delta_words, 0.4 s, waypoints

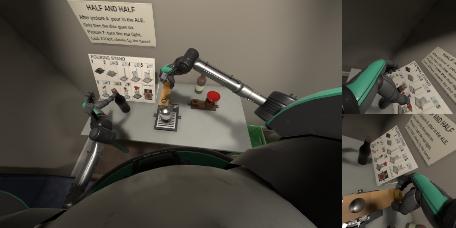R -17 454 439, 0 100 3, -66 -2 75, 40, tips 16 19 124, 24 74 125, 6 74 125, -10 40 65, -22 39 59. L -311 412 328, 11 27 96, 99 0 -11, 88, tips 15 5 124, 21 -98 126, 4 -98 125, -13 -98 121, -28 -97 106. Base. Head -14 60. Camera 704, 0 87 49, 100 0 0

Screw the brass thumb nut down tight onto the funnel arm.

R right 1 up 2 away 2 tipaway 0 close 22t499510500i500490500m500490500r500500501l500500500 L right 0t500500500i500501500m500500500r500500500l500499500 B500500500 E500499
